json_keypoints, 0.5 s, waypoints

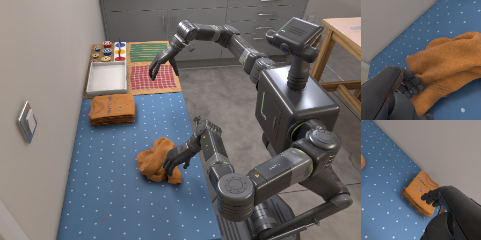R 450 -364 1022, 0 0 -100, 98 18 0, 96, tips 15 -12 123, 21 106 124, 4 106 125, -13 107 122, -28 104 102. L 448 32 845, 0 0 -100, -100 0 0, 45, tips 15 -17 124, 21 -77 125, 4 -77 125, -12 -77 122, -27 -80 109. Base. Camera 565 726 1714, -13 -74 -66, -99 16 2
{"right": {"points": [449.1, -363.4, 1141.6, 392.6, -373.9, 1021.4, 506.7, -353.5, 1021.9], "thumb": [15.0, -12.1, 123.0], "index": [21.1, 105.7, 124.2], "middle": [4.0, 106.4, 125.3], "ring": [-12.5, 106.8, 121.6], "little": [-28.2, 104.4, 102.2]}, "left": {"points": [448.5, 31.8, 965.2, 416.0, 32.0, 845.2, 480.6, 32.1, 845.2], "thumb": [15.1, -17.4, 124.2], "index": [21.1, -76.9, 125.4], "middle": [4.2, -77.1, 125.3], "ring": [-12.3, -77.4, 121.6], "little": [-27.4, -79.7, 109.1]}, "base": [0.0, 0.0, 0.000]}

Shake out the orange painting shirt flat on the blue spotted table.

{"right": {"points": [449.3, -363.6, 1141.6, 392.7, -373.9, 1021.3, 506.9, -353.6, 1021.8], "thumb": [14.9, -12.0, 123.1], "index": [21.1, 105.6, 124.3], "middle": [3.9, 106.3, 125.3], "ring": [-12.6, 106.7, 121.6], "little": [-28.2, 104.3, 102.2]}, "left": {"points": [447.9, 31.2, 951.7, 415.6, 30.8, 831.7, 480.3, 30.4, 831.7], "thumb": [15.3, -17.0, 124.0], "index": [21.9, -76.5, 125.4], "middle": [4.2, -77.4, 125.4], "ring": [-12.3, -77.2, 121.6], "little": [-27.3, -80.3, 109.1]}}
